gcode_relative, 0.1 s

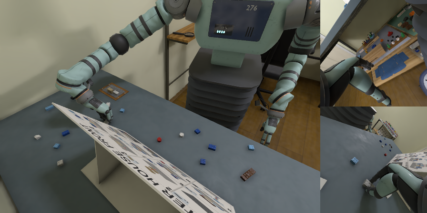R 473 -393 813, 0 0 -100, 0 100 0, 4, tips 13 26 104, 14 49 106, 5 37 58. L 175 250 641, 0 0 -100, -100 0 0, 81, tips 13 10 103, 18 -89 104, 3 -90 105. Base. Camera 777 -2 1286, -66 -31 -68, -40 92 -4

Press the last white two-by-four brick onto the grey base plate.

T1 G91 G1 X0.0 Y0.0 Z0.0 A0.0 B0.0 C0.0 S0.0
